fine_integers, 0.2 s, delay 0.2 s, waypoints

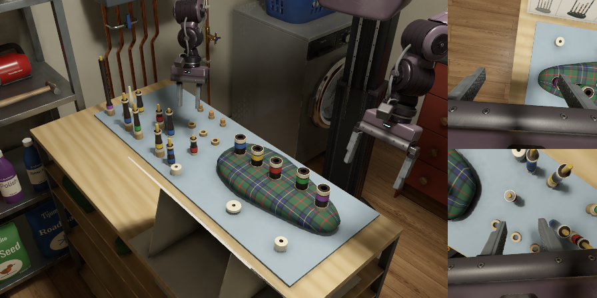R 492 -341 164, 27 14 -95, 43 -90 -1, 47. L 611 300 290, 34 -5 -94, -15 -99 -1, 110. Base. Camera 1389 499 903, -63 -49 -60, -61 79 0
49230,-34083,16421,-29604,-6658,-4490,4694,61078,30050,29011,30629,-2396,5413,11000,0,0,0

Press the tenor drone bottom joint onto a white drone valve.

47619,-46708,14421,-29822,-6181,-4570,4694,61078,30050,29011,30621,-2389,5413,11000,-20,42,2
